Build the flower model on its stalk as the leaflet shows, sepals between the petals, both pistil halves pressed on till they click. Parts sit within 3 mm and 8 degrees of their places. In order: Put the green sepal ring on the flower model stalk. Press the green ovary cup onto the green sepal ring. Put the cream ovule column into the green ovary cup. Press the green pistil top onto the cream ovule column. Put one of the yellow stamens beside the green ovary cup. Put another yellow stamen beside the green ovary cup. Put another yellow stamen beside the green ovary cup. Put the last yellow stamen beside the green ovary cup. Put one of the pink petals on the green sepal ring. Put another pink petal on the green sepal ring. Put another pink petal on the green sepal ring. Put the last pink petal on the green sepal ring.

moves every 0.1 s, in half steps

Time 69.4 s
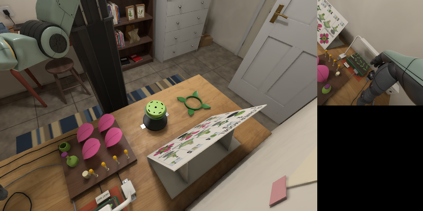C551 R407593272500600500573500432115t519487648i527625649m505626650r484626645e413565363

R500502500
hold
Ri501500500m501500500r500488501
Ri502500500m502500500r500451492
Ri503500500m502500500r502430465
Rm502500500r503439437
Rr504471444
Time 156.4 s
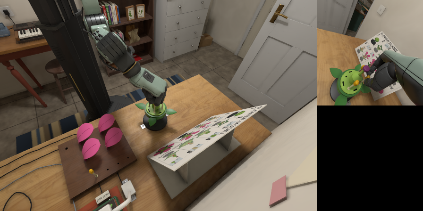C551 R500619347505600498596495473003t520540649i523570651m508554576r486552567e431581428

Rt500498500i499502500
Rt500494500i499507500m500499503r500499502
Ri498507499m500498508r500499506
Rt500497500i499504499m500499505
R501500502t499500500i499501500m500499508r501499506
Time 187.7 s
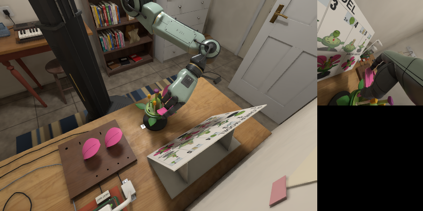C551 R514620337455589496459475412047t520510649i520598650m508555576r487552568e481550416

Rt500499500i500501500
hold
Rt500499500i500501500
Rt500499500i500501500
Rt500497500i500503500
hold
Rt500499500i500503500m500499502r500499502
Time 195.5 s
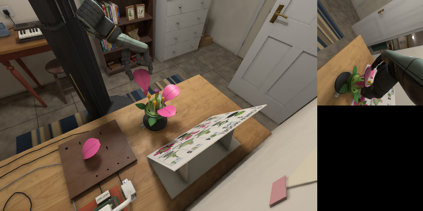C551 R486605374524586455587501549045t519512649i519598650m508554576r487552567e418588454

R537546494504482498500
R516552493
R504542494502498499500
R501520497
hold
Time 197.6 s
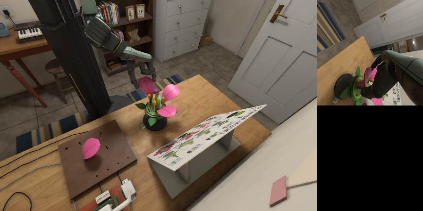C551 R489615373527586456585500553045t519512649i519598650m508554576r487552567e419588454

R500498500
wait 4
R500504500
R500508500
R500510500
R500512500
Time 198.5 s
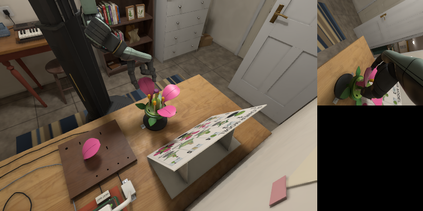C551 R489616373527586457585500553045t519512649i519598650m508554576r487552567e419588454

R500512500
R500510500
hold
hold
hold
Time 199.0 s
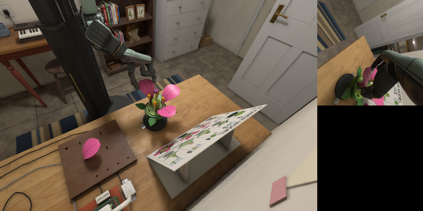C551 R489617373527586457585500553045t519512649i519598650m508554576r487552567e418588454

R500492500t499512499
R500482500
hold
R500498500502500499500
hold
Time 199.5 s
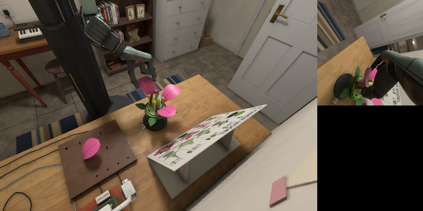C551 R489614373528586457585499553045t518512649i519598650m508554576r487552567e419588454

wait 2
Rt501511500
R497506499502502499500
R496508500
R497510499502502499500
R500512500
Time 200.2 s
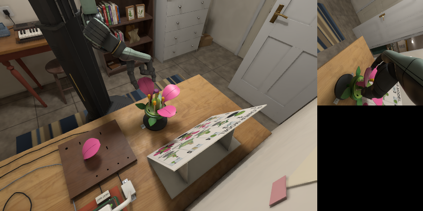C551 R489615373528586458585498552045t518512649i519598650m508554576r487552567e419588454

R500514500
R500510500
R500506500
hold
hold
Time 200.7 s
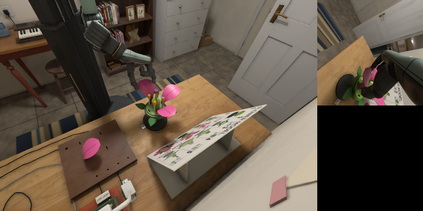C551 R489617373528586458586498552045t518512649i519598650m508554576r487552567e418588454

Rt502511499
R500496500
R500486500
R500484500
hold
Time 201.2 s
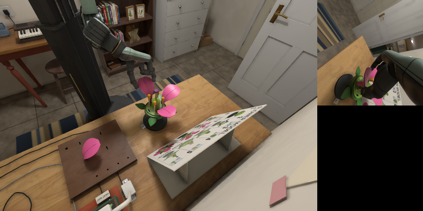C551 R489615373528586458586498552045t520512649i519598650m508554576r487552567e419588454

hold
hold
hold
R504504500498498501500
R504506500498496501500
R503510501
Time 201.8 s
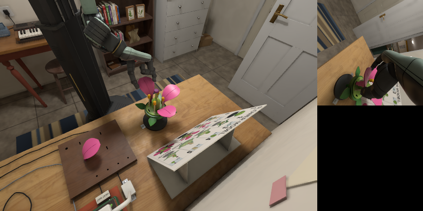C551 R489615373528586458585499553045t520512649i519598650m508554576r487552567e419588453

R500512500
R498512501
R498510501
R500506500
hold
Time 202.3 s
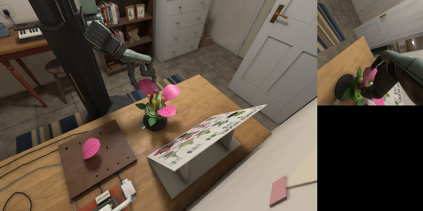C551 R489617373528586458585499553045t520512649i519598650m508554576r487552567e419588454

hold
hold
R500492500
R500482500
R500488500
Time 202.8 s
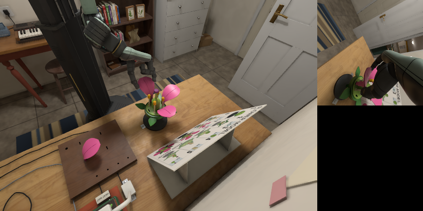C551 R489615373528586458585499553045t520512649i519598650m508554576r487552567e419588454

hold
R500502500
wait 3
R503504501
R507506501498498501500t499511500
R505510502
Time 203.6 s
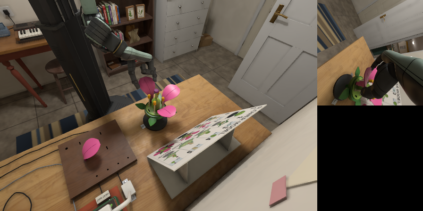C551 R490615373528586457584499554045t520512649i519598650m508554576r487552567e419588453

R503512501
R501512502
R500510500
R500508500
R500504500
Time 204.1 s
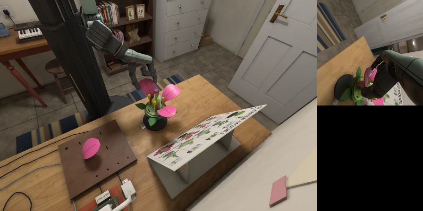C551 R490617373528586457584499554045t518512649i519598650m508554576r487552567e419588454

hold
hold
R500506500t501512499
R500510500
R500514500
R500514500t501508500i501492500
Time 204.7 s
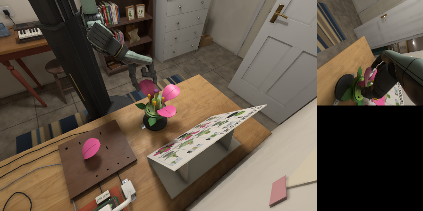C551 R490619373528586457584499554045t519512649i519598650m508554576r487552567e419588454

Rt500503500i500497500
Rt500499500i500501500
hold
Rt500499500i500501500
Rt500499500
Rt500497500i500503500
Rt500496500i500503500
Rt500498500i500503500m500500501r500499501
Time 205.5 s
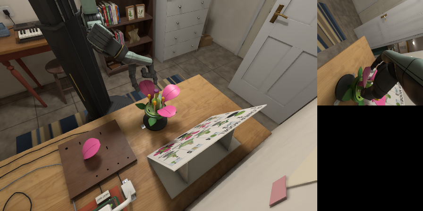C551 R490620373528586457584499554051t519508649i519602650m508554576r487552567e419588454

Rt501500500m500499506r500498506
R500498500m500500507r500496508
R500474500m500500507r500497508
R497454499502506499500t500499500i500502500m500500507r500499506
R489466485505530498500t500498500i500503500m500499506r500500504
